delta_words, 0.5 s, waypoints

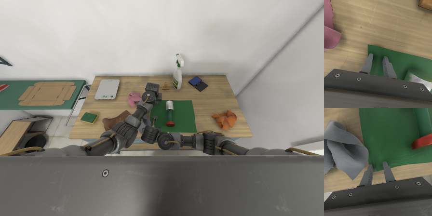R -60 708 252, -1 90 43, 100 0 1, 28. L -57 710 478, 0 98 18, 100 0 1, 29. Base. Head 0 59. Camera 1575, 0 86 52, 100 0 0

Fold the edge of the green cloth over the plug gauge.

R right 7 down 3 away 1 tipaway 0 close 9 L right 7 down 4 tipaway 0 close 10 B500500500
